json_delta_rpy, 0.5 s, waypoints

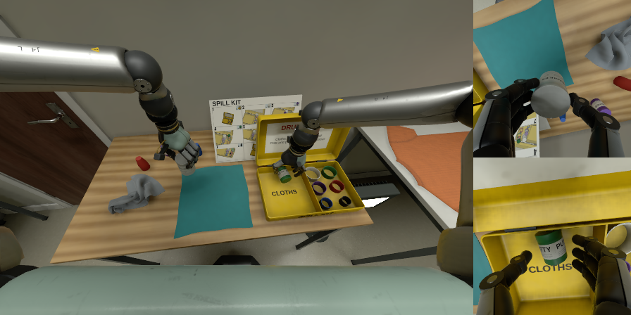R 511 -216 69, 5 1 -100, 8 -100 0, 65, tips 0 -42 145, 23 40 147, 0 40 147, -23 40 147. L 475 194 202, -1 0 -100, 26 97 0, 53, tips 0 34 145, 23 -28 146, 0 -36 147, -23 -30 146. Base. Head 0 52. Camera 131 0 654, 61 0 -79, 0 -100 0

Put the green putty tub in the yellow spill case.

{"right": {"position": {"x": 1.6, "y": 0.6, "z": -31.0}, "rotation": {"roll": 0.1, "pitch": -0.1, "yaw": -0.1}, "thumb": {"thumb_x": 0.0, "thumb_y": -0.4, "thumb_z": 0.0}, "index": {"index_x": 0.0, "index_y": 0.4, "index_z": 0.0}, "middle": {"middle_x": 0.0, "middle_y": 0.2, "middle_z": 0.0}, "ring": {"ring_x": 0.0, "ring_y": 0.1, "ring_z": 0.0}}, "left": {"position": {"x": -0.3, "y": -0.4, "z": 0.5}, "rotation": {"roll": 0.1, "pitch": 0.0, "yaw": 0.0}, "grip": 0.30, "thumb": {"thumb_x": 0.0, "thumb_y": -10.8, "thumb_z": -2.0}, "index": {"index_x": 0.0, "index_y": 1.9, "index_z": -0.3}, "middle": {"middle_x": 0.0, "middle_y": 11.4, "middle_z": -1.9}, "ring": {"ring_x": 0.0, "ring_y": 4.1, "ring_z": -1.2}}, "base": {"forward": 0.0, "left": 0.1, "turn_left": 0.0}}
